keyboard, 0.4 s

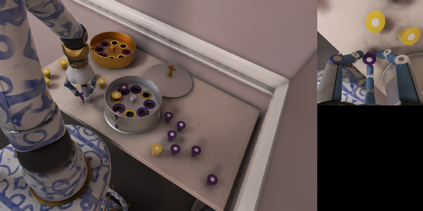R -188 624 539, 0 100 1, 100 0 -9, 36, tips 0 -26 147, 22 13 147, -22 13 147. Base. Camera 664, 11 77 63, 99 -14 0

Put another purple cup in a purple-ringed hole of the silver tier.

> r1 x21 thumb 0 6 -2 index -5 -4 -3 middle 6 -4 -2
